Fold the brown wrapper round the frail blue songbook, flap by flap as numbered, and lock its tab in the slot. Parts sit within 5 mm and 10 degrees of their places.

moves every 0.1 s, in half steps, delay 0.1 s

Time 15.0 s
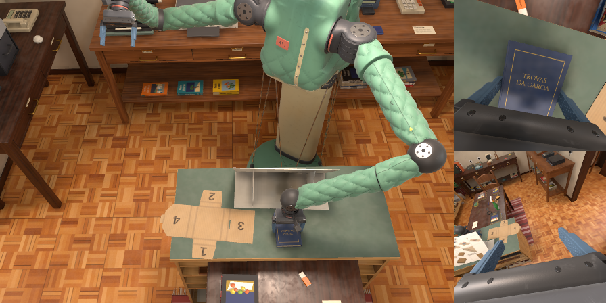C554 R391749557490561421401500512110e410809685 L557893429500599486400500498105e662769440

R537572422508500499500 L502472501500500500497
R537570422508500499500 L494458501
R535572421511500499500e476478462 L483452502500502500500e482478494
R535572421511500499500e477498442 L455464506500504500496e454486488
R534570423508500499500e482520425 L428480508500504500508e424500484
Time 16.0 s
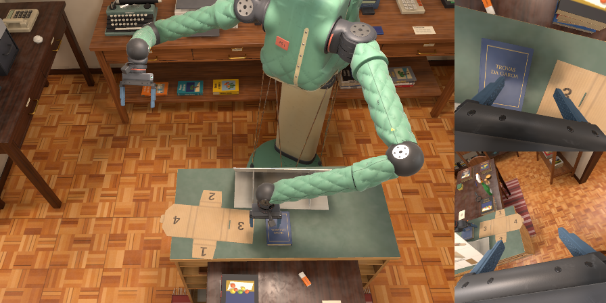C554 R408790514492575434401500512110e403811662 L530884431500599486400500504100e643766436

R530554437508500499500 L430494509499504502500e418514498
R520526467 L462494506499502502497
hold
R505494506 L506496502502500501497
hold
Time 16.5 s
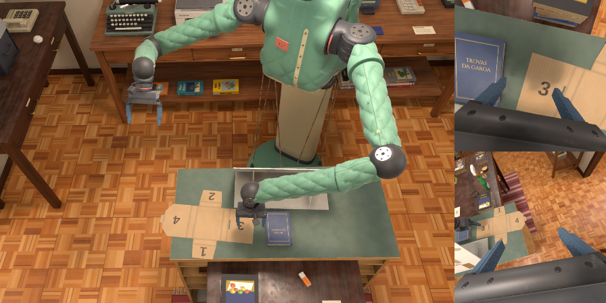C554 R413799504493578438401500512110e404819647 L517884432499599486400500505091e629766436

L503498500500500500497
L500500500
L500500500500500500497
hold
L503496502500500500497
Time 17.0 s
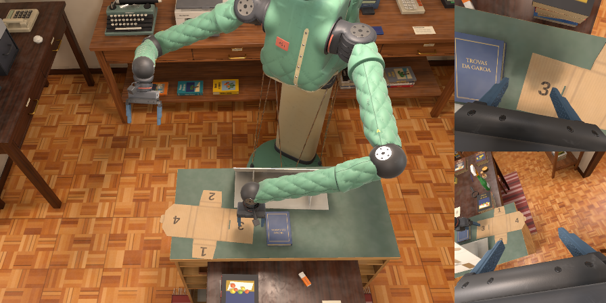C554 R412799504493578438401500512110e404819647 L517884432499599486400500506085e629767436

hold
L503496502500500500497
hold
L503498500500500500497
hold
